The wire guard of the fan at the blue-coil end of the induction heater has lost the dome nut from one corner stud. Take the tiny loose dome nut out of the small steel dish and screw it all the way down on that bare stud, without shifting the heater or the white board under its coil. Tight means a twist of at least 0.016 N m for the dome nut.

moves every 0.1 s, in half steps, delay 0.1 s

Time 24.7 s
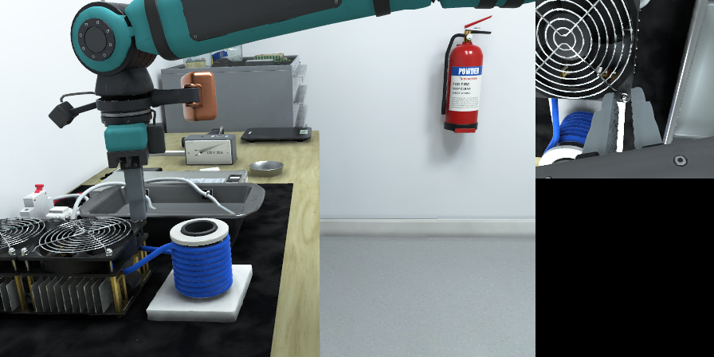C518 R453563401500600500479500598011

R503494499499424502500
R504496501500386500500
R503498499502368501500
R503498499502364501500
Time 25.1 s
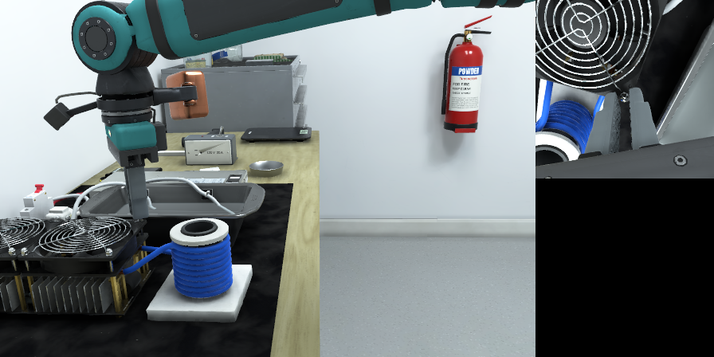C518 R453563401500600500440500580011

R503496499499364502500
R504496501499364502500
R502496501499364502500
R503496499501364503500
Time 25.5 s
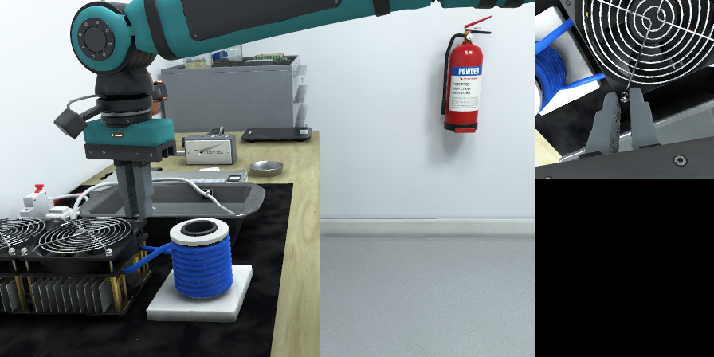C518 R453563401500600500401500512011

R503496499502364501500
R503496499500364500500
R502496501500364500500
R502496501499362502500
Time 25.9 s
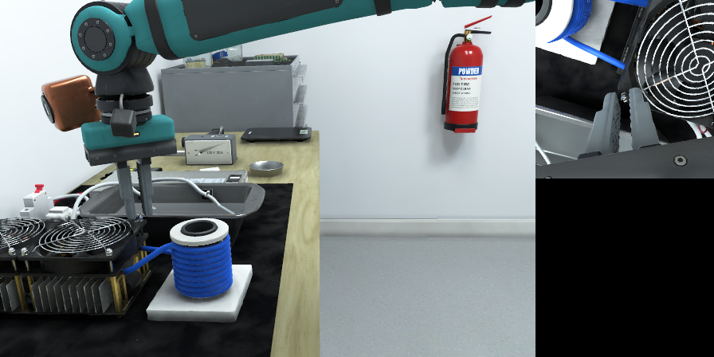C518 R453563401500600500423500437011

R504496501499362502500
R504496499499364502500
R503498499500364500500
R503498499500364500500
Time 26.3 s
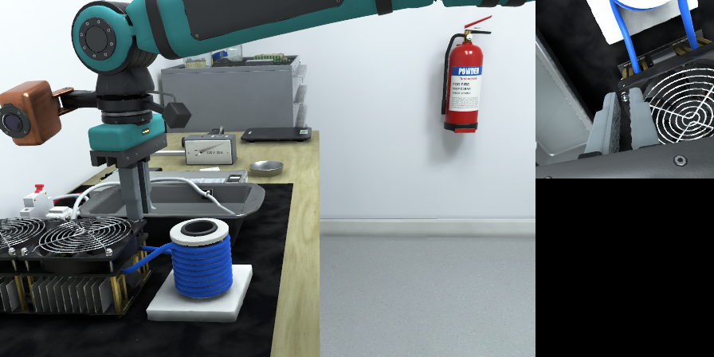C518 R453563401499600500483500402011

R503496499500364500500
R502496501498364499500
R502494501498364499500
R502496501501364498500
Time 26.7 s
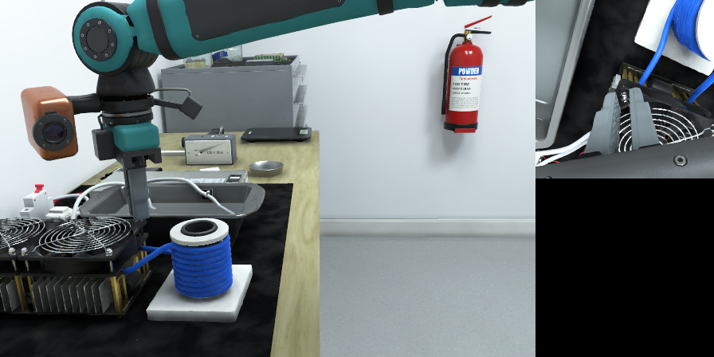C518 R453563401499600500567501425011

R503496499500364500500
R503496499500364500500
R503496499500364500500
R502498501501364498500
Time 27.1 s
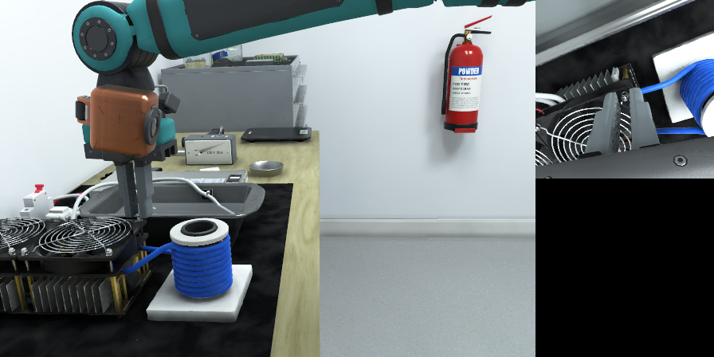C518 R453563401499600500599501486011

R503498499503364499500
R502498501501394498500
R503496499500438500500
hold
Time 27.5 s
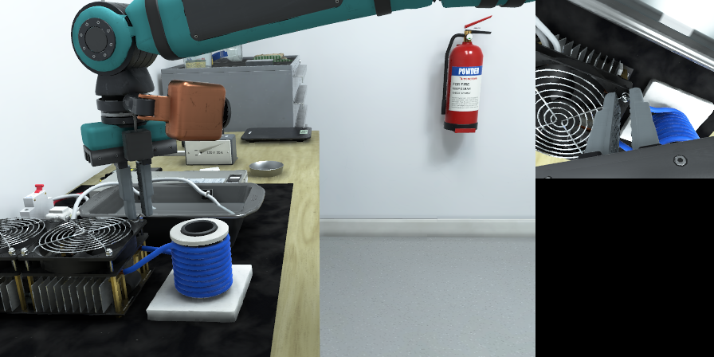C518 R453563401500600500577500564011

R503496499500496500489
hold
hold
hold
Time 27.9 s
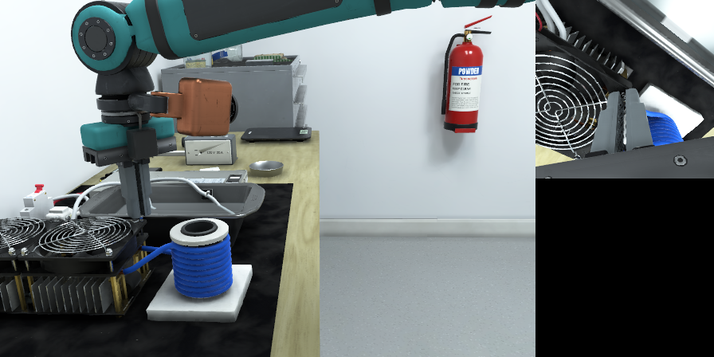C518 R453563401500600500574500567004

R502498501502502501500
R502498501502534501500
R502498501500576500500
R502498501499614502500
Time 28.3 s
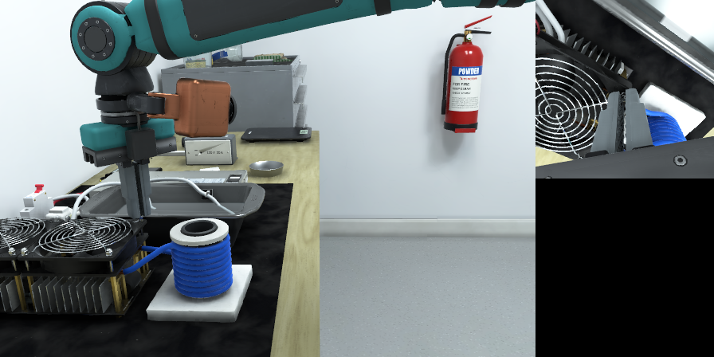C518 R453563401500600500580500560004

R502498501499632502500
R502498501499636502500
R502498501499636502500
R503498499499636502500
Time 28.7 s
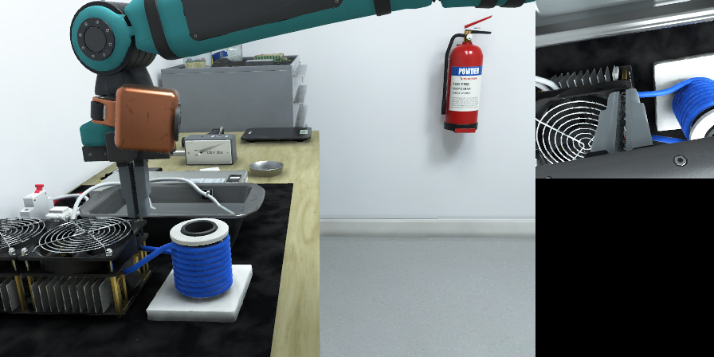C518 R453563401500600500598500479004

R503498499499636502500
R503498499499636502500
R502498501499636502500
R502498501500636500500
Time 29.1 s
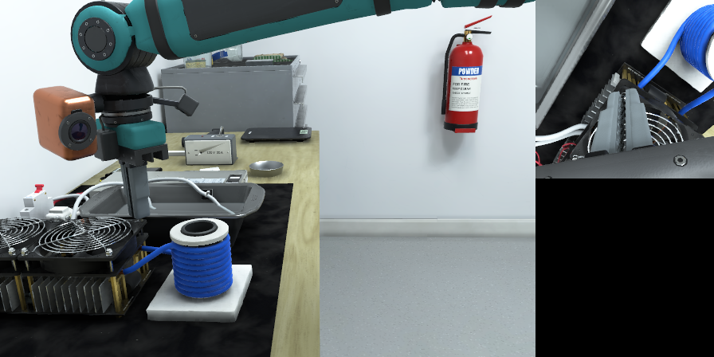C518 R453563401500600500553500415004

R502498501500636500500
R502498501502636501500
R502498501502636501500
R503498499502636501500
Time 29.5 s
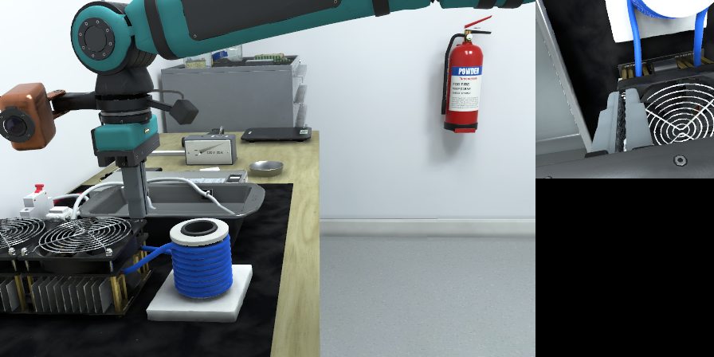C518 R453563401500600499476499403004

R503498499502638501500
R503496499502638501500
R503496499502636501500
R502496501500636500500
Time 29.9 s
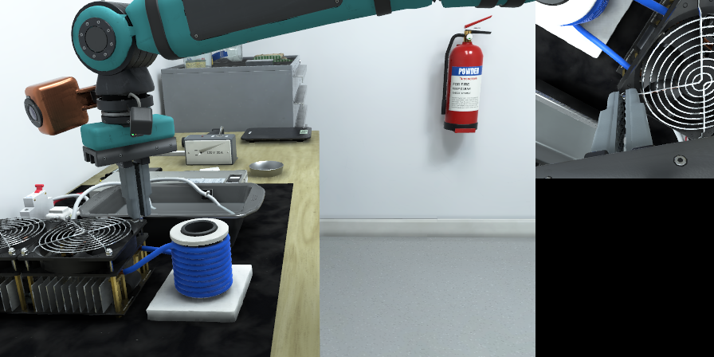C518 R453563401500600500413500451004

R502498501500636500500
R502498501500636500500
R502496501500636500500
R503496499501636498500
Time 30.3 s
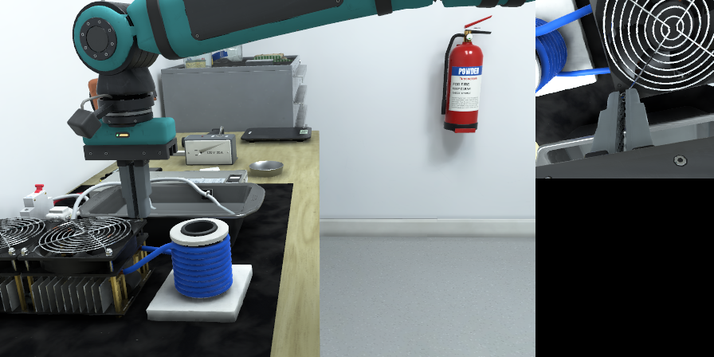C518 R453563401499600500404499528004

R503496499501636498500
R503496499501636498500
R503496499500636500500
R502496501500604500500
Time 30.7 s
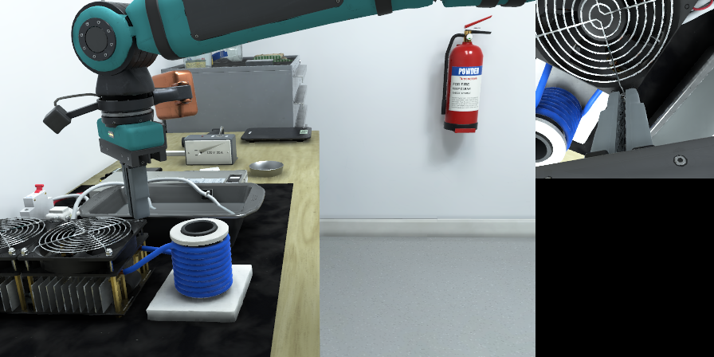C518 R453563401500600500445500584004

R502496501498562499500
hold
hold
hold
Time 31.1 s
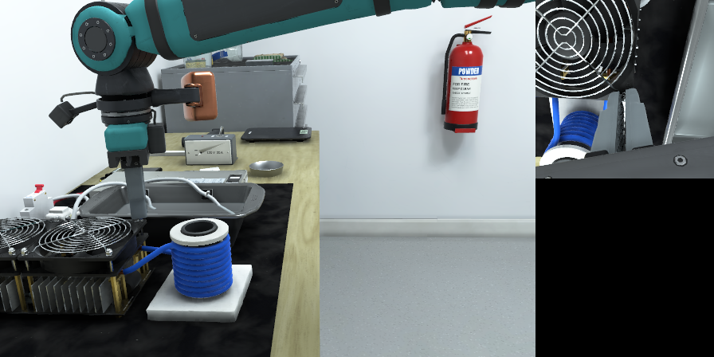C518 R453563401500600499480501598004

R503496499502498501510
R503496499502498501507
hold
R502498501499468502500
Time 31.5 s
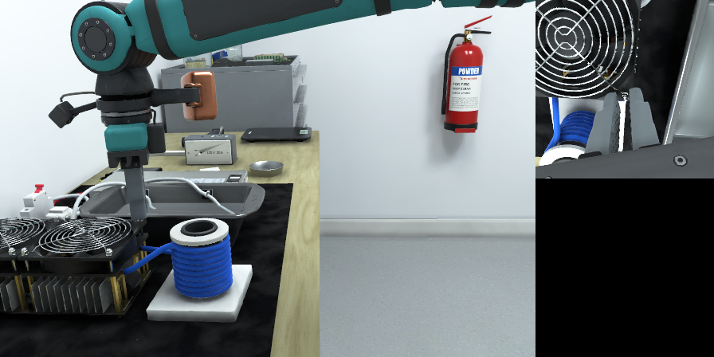C518 R453563401500600500479500598011

R502498501499426502500
R502498501500386500500
R503496499500368500500
R503496499500364500500
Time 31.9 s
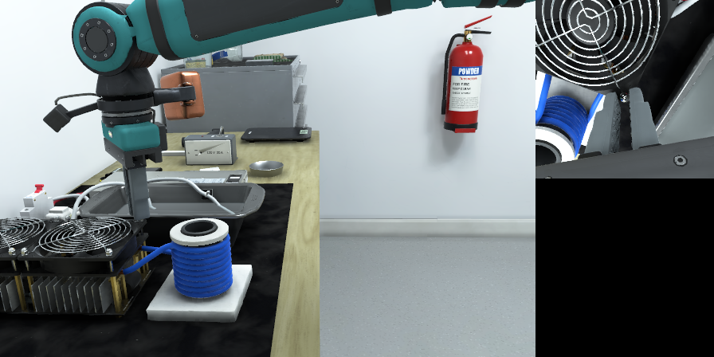C518 R453563401500600500432500573011

R503496499499364502500
R502496501501364503500
R502496501501362503500
R502496501502362501500
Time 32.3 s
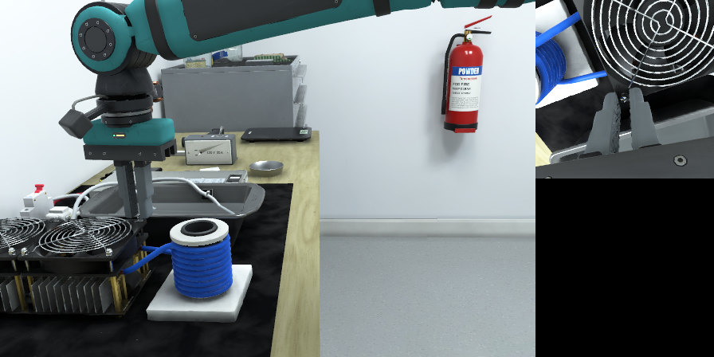C518 R453563401500600500400500502011

R503496499500364500500
R503496499500364500500
R504496499499364502500
R504496501499364502500
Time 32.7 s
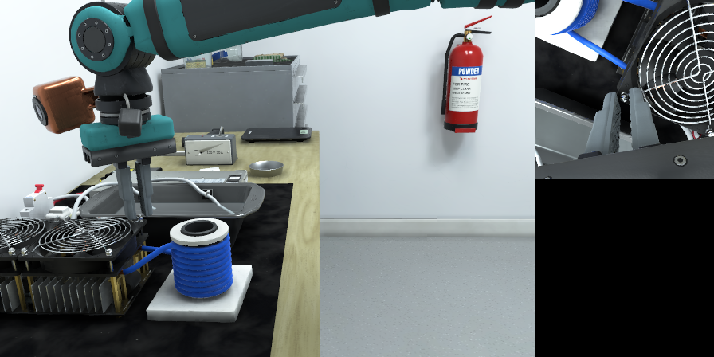C518 R453563401500600500423500436011

R504496501499364502500
R502498501500364500500
R503498499500364500500
R503496499500364500500
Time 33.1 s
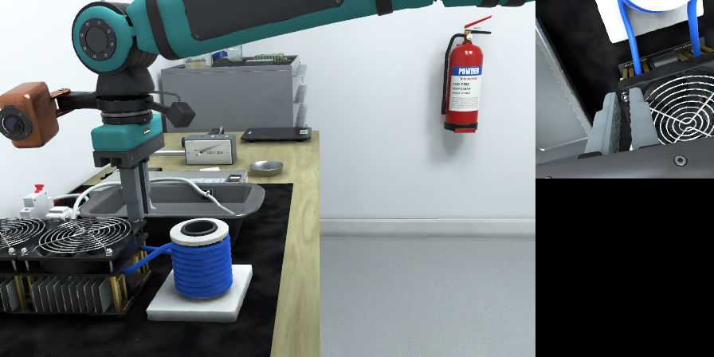C518 R453563401500600501502501400011

R503496499498364499500
R502496501498364499500
R502496501500364500500
R502496501500364500500
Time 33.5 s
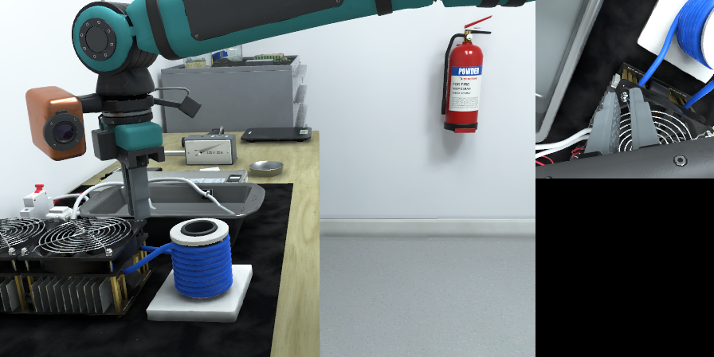C518 R453563401499600500574500432011

R503496499500364500500
R503496499501362498500
R503498499501362498500
R503496499500364500500
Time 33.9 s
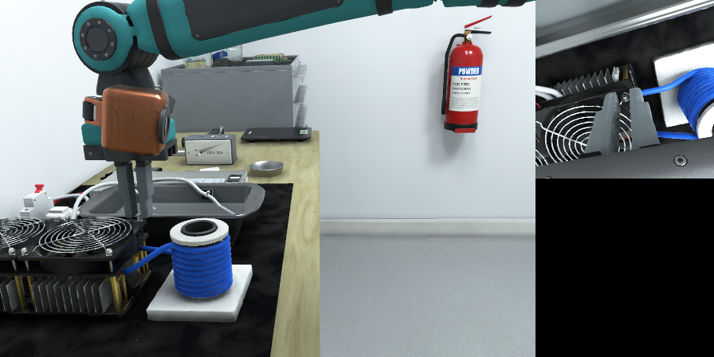C518 R453563401499600500600501496011

R503496499500366500500
R502496501500396500500
R502496501502438501500
hold
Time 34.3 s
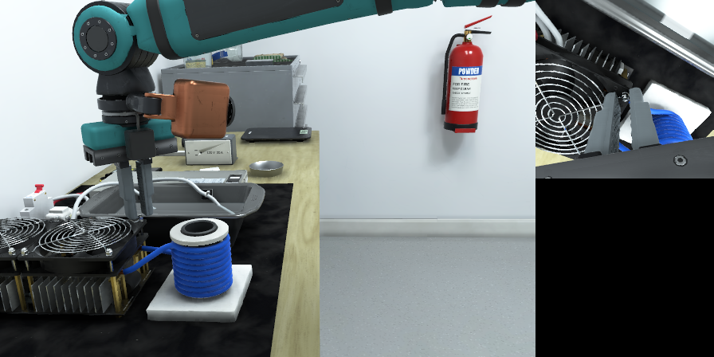C518 R453563401499600499577501563011

R503498499500496500489
hold
hold
hold
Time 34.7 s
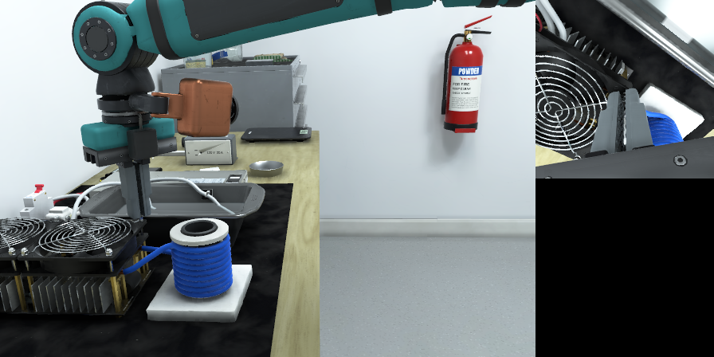C518 R453563401500600499574501567004

R503498499500502500500
R503498499500532500500
R503498499500576500500
R503498499500614500500
R503498499500632500500
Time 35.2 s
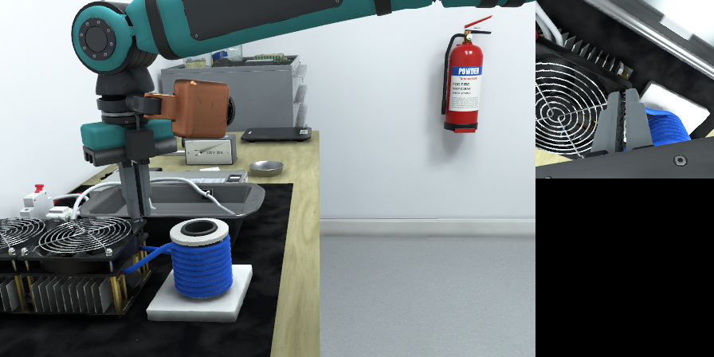C518 R453563401500600500584500554004

R503496499499636502500
R503496499499636502500
R503496499499636502500
R502496501497636501500
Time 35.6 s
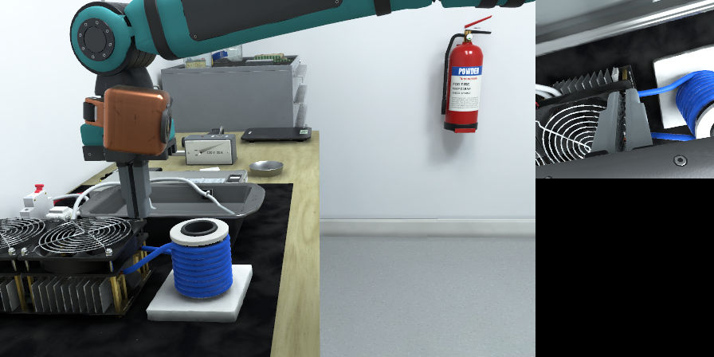C518 R453563401500600501598500479004

R502496501499636502500
R502496501499636502500
R503496499501636503500
R503496499501636503500
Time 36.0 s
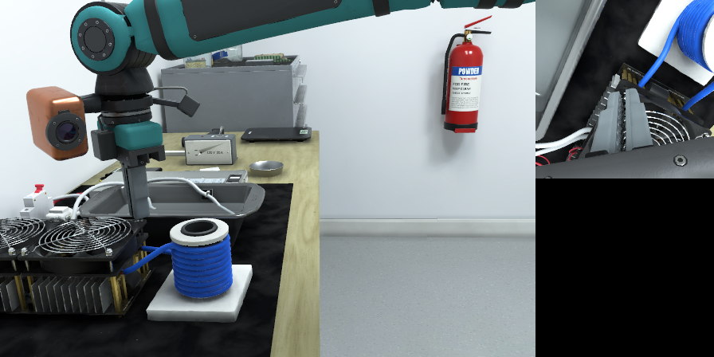C518 R453563401500600500553500415004

R503496499501638503500
R503496499500638500500
R502496501500636500500
R502496501500636500500
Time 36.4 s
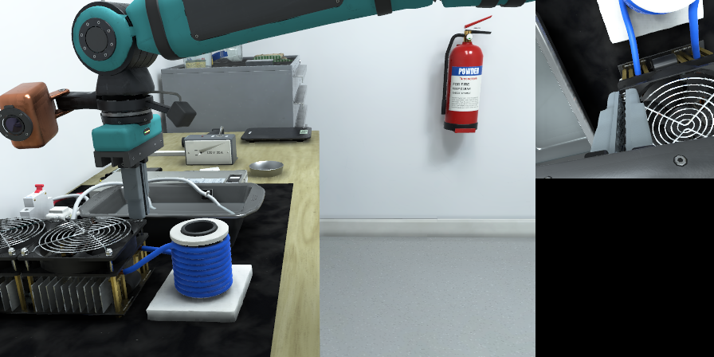C518 R453563401500600499465499406004

R502496501502636501500
R502496501502636501500
R502496501502636501500
R502496501500636500500
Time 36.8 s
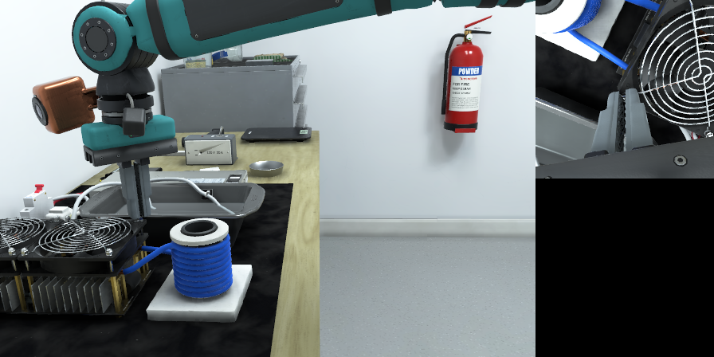C518 R453563401500600499413499451004

R502496501500636500500
R502496501501636498500
R502496501501636498500
R503496499501636498500
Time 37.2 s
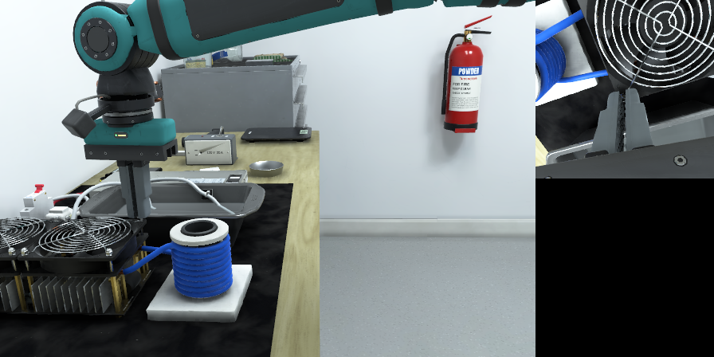C518 R453563401499600499404499528004

R503496499500624500500
R503496499500606500500
R502496501500580500500
R502496501498558499500
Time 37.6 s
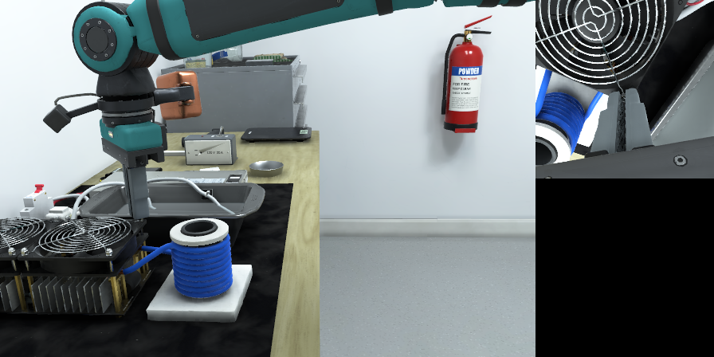C518 R453563401499600500454500589004

R502496501498536499500
hold
hold
hold
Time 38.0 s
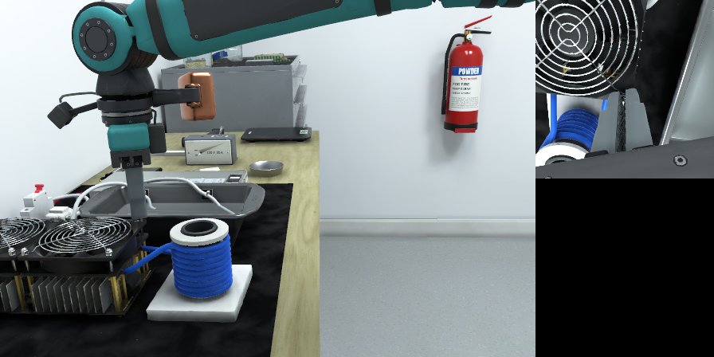C518 R453563401500600499474501597004

R503496499502516501500
R503496499502528501500
R503496499502528501500
R503496499500516500500
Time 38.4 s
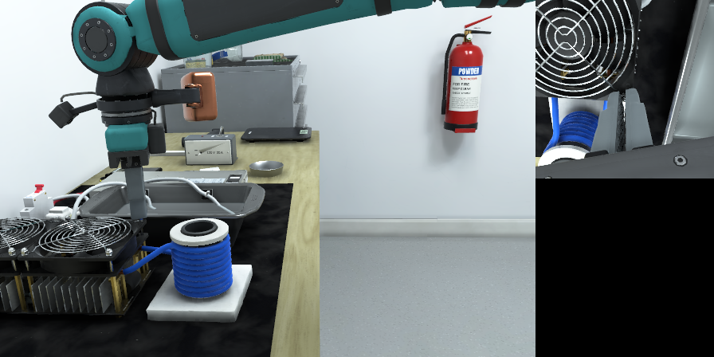C518 R453563401500600500481500598004

hold
hold
R502496501
R502496501500500500510
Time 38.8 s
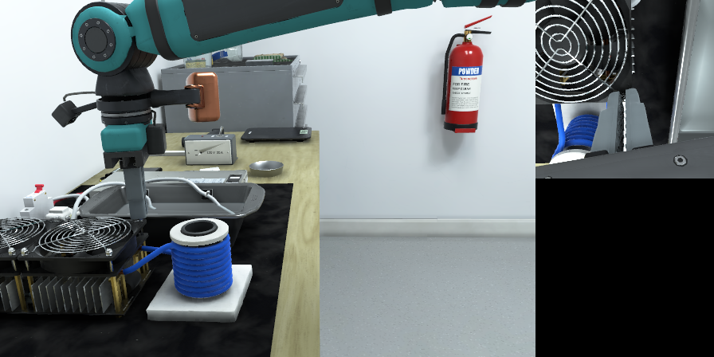C518 R453563401500600500488500599004

R502496501500500500507
hold
hold
R503498499500492500500
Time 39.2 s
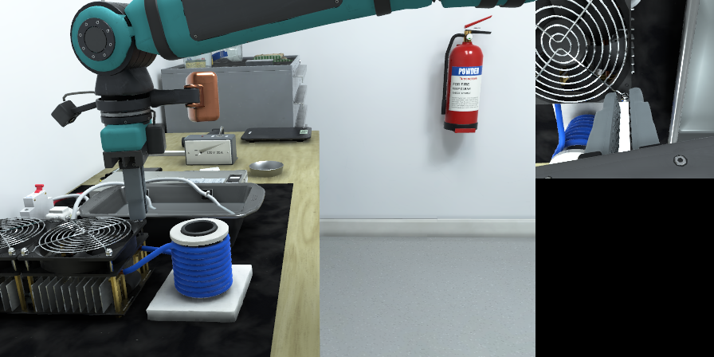C518 R453563401500600500488500599011

R503498499500458500500
R503498499500416500500
R504496501500386500500
R504496501499374502500
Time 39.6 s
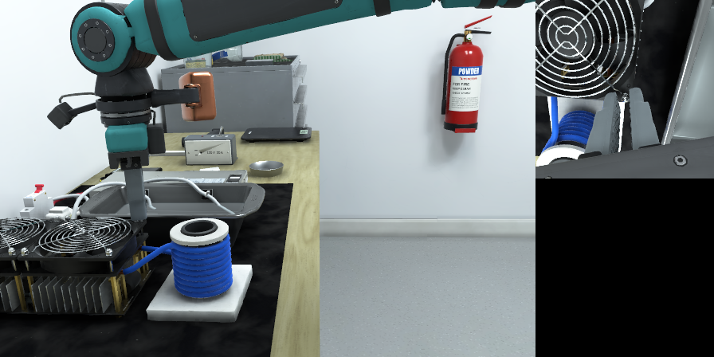C518 R453563401500600500461500592011

R504496499499372502500
R503496499499370502500
R503496499500370500500
R502496501502370501500
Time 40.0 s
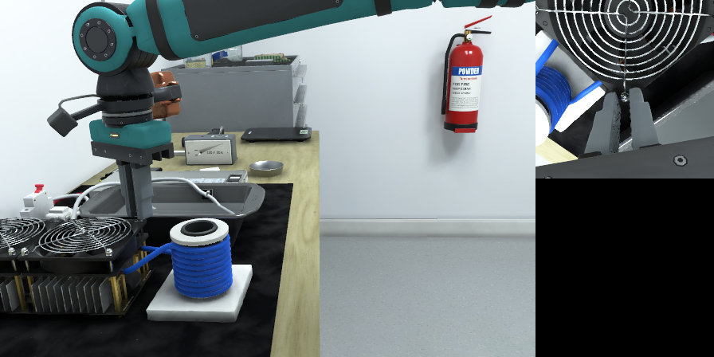C518 R453563401500600499412500548011

R502496501502372501500
R503496499499372502500
R503496499499372502500
R503496499499370502500
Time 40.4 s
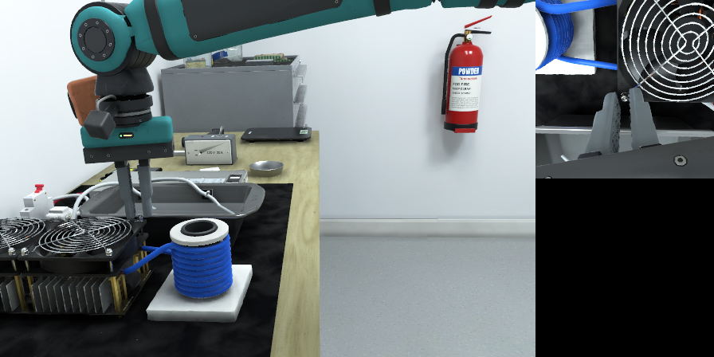C518 R453563401500600500406500465011

R502496501499370502500
R502496501500372500500
R502498501500372500500
R503498499500372500500
